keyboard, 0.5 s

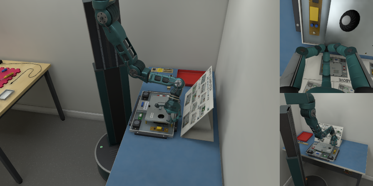R 150 974 963, 1 100 0, 55 0 84, 7, tips 0 -12 152, 11 6 151, -10 6 149. Base. Camera 1043, -3 62 79, 100 5 0

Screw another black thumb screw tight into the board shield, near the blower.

> e21 z4 thumb 0 -12 6 index 14 8 7 middle -11 6 6
